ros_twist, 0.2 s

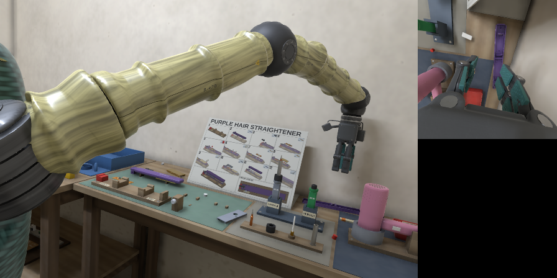R 957 -551 170, -1 0 -100, 100 -6 -1, 49. Base. Camera -101 -634 368, 85 50 -16, 52 -85 10

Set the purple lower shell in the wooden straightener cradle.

twist: {linear: {x: 0.106, y: -0.033, z: -0.229}, angular: {x: -0.03, y: -0.01, z: 0.66}}
gripper: {position: 0.049}
cmd_vel: {linear: {x: 0.000, y: 0.000}, angular: {z: 0.00}}
